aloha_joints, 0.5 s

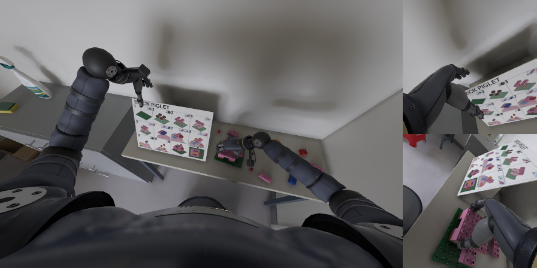R joints 21 39 -51 100 63 -53 -39, 417 -112 828, 1 -1 -100, 26 97 0, 89, tips 14 -5 124, 24 99 125, 6 99 125, -10 43 56, -22 42 51. L joints 35 42 -17 117 40 -97 31, 533 282 1111, 0 0 -100, -100 0 0, 96, tips 15 12 123, 21 -106 124, 4 -106 125, -13 -107 122, -28 -104 102. Torso joints 812. Base. Camera 114 6 1508, 52 5 -85, 9 -100 0
[0.612, 0.741, -0.303, 2.045, 0.694, -1.701, 0.533, 1.00, 0.015, 0.012, 0.123, 0.021, -0.106, 0.124, 0.004, -0.106, 0.125, -0.013, -0.107, 0.122, -0.028, -0.104, 0.102, 0.367, 0.683, -0.884, 1.741, 1.094, -0.928, -0.677, 0.93, 0.014, -0.005, 0.124, 0.024, 0.099, 0.125, 0.006, 0.099, 0.125, -0.010, 0.043, 0.056, -0.022, 0.042, 0.051, 0.812, 0.000, 0.000, 0.000]

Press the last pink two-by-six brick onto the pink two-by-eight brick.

[0.614, 0.741, -0.302, 2.047, 0.696, -1.704, 0.534, 1.00, 0.015, 0.012, 0.123, 0.021, -0.106, 0.124, 0.004, -0.106, 0.125, -0.013, -0.107, 0.122, -0.028, -0.104, 0.102, 0.363, 0.689, -0.883, 1.756, 1.087, -0.929, -0.668, 1.00, 0.014, -0.010, 0.124, 0.024, 0.104, 0.125, 0.006, 0.104, 0.125, -0.010, 0.043, 0.056, -0.021, 0.041, 0.051, 0.812, 0.000, 0.000, 0.001]
